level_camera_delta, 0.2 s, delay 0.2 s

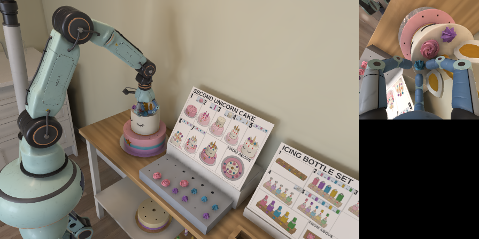R -116 667 1071, 0 99 11, 53 -9 84, 31, tips 0 -24 131, 20 12 131, -20 12 132. Base. Camera 845, 5 54 84, 100 -8 0

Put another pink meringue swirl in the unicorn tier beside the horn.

R502486493500498500504t500498501i502501501m498501501 B500500500
